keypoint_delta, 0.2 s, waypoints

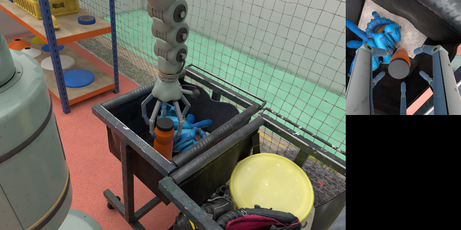R 20 605 704, 0 100 2, -94 1 -35, 103, tips 0 -58 191, 54 -18 191, 34 46 191, -34 47 191, -61 -20 191. Camera 1190, 5 62 79, 100 -8 0

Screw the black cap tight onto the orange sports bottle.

R499499508504501499496499496t500500500i500500500m500500500r500501500l504501500
